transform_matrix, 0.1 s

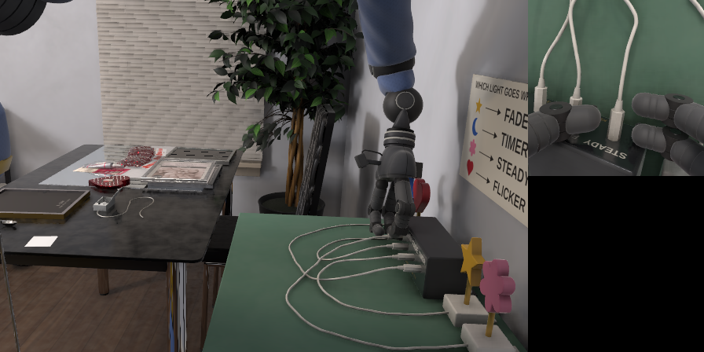R 343 -861 40, -38 0 -93, 89 28 -36, 27, tips 0 -25 159, 15 23 160, -15 26 160. Camera -593 -825 402, 94 22 -26, 24 -97 3
matrix: -0.262 0.888 -0.377 0.343 0.959 0.284 0.005 -0.861 0.111 -0.360 -0.926 0.040; gripper: 0.027; thumb: 0.000 -0.025 0.159; index: 0.015 0.023 0.160; middle: -0.015 0.026 0.160

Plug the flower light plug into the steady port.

matrix: -0.262 0.888 -0.377 0.343 0.959 0.285 0.005 -0.860 0.112 -0.360 -0.926 0.039; gripper: 0.025; middle: -0.015 0.023 0.160
